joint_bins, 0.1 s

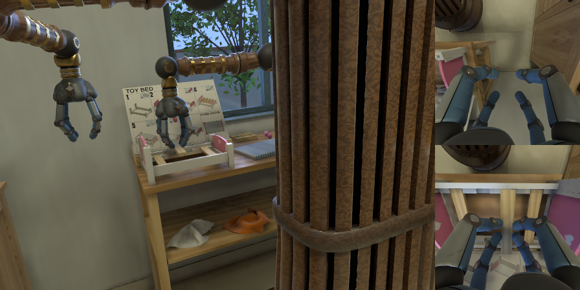R joints -5 68 -87 87 68 -92 47, 523 250 867, -1 -1 -100, 72 70 -1, 31, tips 0 -27 176, 24 5 175, 4 24 175, -26 -5 176. L joints 93 89 -99 117 84 -83 -22, 490 564 963, 0 0 -100, -69 73 0, 61, tips 0 40 178, 40 0 179, 0 -41 179, -40 0 178. Torso joints 345. Base. Camera -561 496 1144, 90 -34 -26, -38 -92 -8

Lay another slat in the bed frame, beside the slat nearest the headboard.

127 128 126 126 128 130 128 21 128 128 128 128 128 128 128 128 128 128 128 128 128 128 128 128 128 128 128 79 128 128 128 128 128 128 128 128 128 128 128 128 127 128 128 128
